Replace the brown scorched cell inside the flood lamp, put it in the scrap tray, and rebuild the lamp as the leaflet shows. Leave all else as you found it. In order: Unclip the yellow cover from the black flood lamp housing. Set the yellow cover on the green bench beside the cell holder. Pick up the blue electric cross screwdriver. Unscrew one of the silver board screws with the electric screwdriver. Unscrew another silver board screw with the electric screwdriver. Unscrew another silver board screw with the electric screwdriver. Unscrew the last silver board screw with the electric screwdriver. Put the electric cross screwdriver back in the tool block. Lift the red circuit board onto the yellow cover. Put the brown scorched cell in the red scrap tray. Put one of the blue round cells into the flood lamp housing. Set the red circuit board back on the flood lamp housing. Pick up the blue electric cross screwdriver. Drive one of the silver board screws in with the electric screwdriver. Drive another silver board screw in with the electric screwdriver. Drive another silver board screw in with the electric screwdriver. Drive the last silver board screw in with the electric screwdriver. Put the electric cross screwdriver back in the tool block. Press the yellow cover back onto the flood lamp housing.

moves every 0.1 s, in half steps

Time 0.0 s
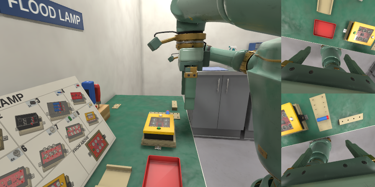C515 R557548449499600500520500598110e600507505 L527533351500600500519500598110e539491280

L502498500
L502500500
R502498500 L505500503501498498500
L510502508505496495500e501502496
L517504512508492492500e501502496
L523504517514488488500e502504493
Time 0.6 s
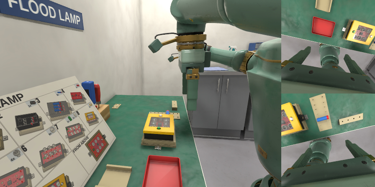C515 R557548449500600500519500598110e600507505 L529534352504600503516496599110e539491280

L530502523517484484500e503506489
L538502528519480477500e505506486
L543498535522474470500e504506491
L551490541524468465500e505510486
L556482546525464459500e504512485
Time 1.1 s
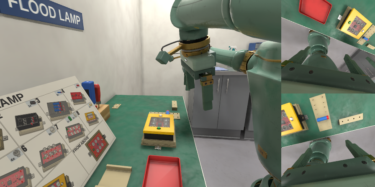C515 R557547449499600500519500598110e600507505 L539534361523594524491477597110e540493277

Re500500500 L556472552525458451500e506510482
L557460556525452442500e505512480
L553448557525446432500e507514478
L543434557522442423500e509512477
L528422555518438413500e507516480
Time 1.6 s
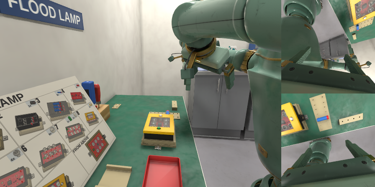C515 R557547449499600500519500598110e600507505 L553522376549564560436480574110e542495273

L509414553512436406500e509516477
L489410546510436399500e509516479
L468414539506436391500e511516477
L444424530503438386500e509520479
L425438520502440382500e511516479
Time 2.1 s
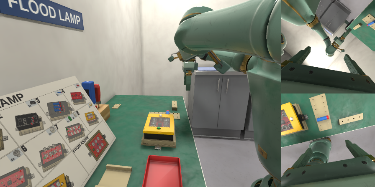C515 R557548449499600500519500598110e600507505 L549502388541518589416546530110e544499268

L414458511502442380500e513516476
L403480499500446381500e511518479
L399502490500448383500e510516483
L403526481501450385500
L413544474500452391500
